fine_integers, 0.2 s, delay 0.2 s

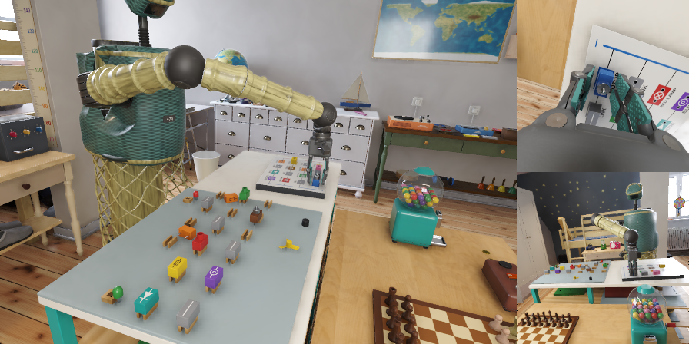R 820 199 50, 0 0 -100, -90 -43 -1, 38. Base. Camera 1306 -755 441, -59 73 -34, 77 64 5
82039,19857,5033,-26517,16738,-23,3791,0,0,0

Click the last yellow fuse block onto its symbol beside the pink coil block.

82324,15808,9640,-26510,16734,-32,3791,-4,0,-4
